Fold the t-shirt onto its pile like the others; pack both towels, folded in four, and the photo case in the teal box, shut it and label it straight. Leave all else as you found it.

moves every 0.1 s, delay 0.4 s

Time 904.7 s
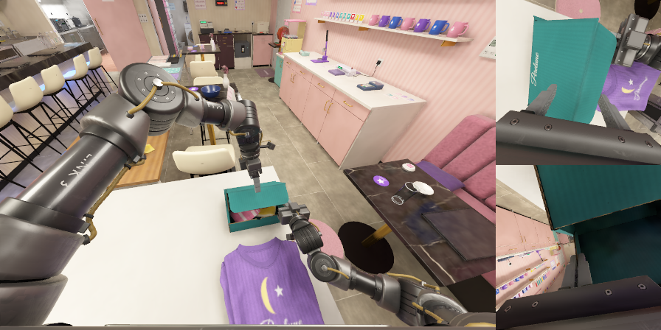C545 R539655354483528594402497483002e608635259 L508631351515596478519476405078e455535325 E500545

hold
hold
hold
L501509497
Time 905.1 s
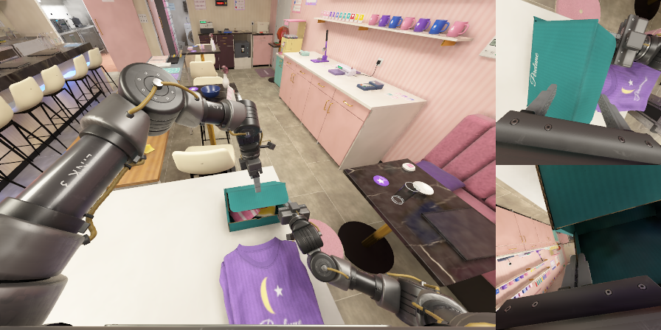C545 R539655354482528594402497483002e607635259 L508631352515597478519476405078e454535325 E500545

L502517496499500500500
L503519495
L503516497e500517503
L502512497
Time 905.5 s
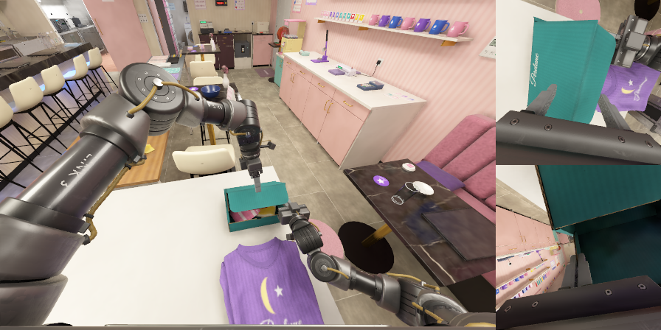C545 R539655354482528594402497483002e607635259 L508631352515597478519476405078e454535325 E500545

L501509498500499500500
L501506498
L501505499
L501503499
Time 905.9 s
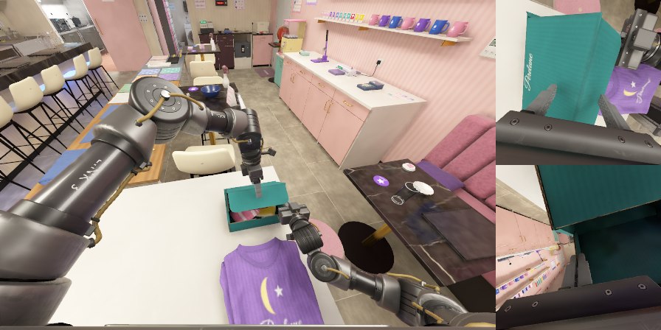C545 R539655354483528594402497483002e607635259 L509638350515596477519475405078e455540326 E500545

hold
hold
hold
hold
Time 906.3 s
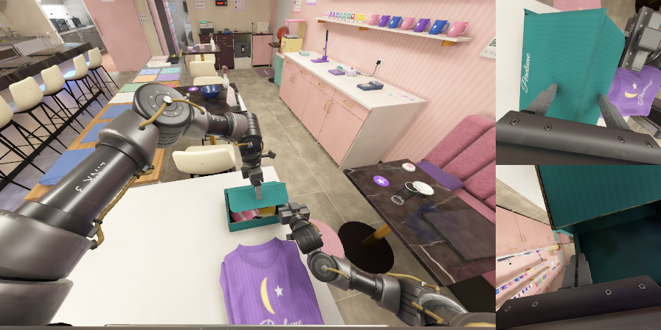C545 R539655354483528594402497483002e607635259 L510640349515596477519475405078e455544326 E500545

hold
L499500500
L498500500
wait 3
R501499500501500501516
R502499500
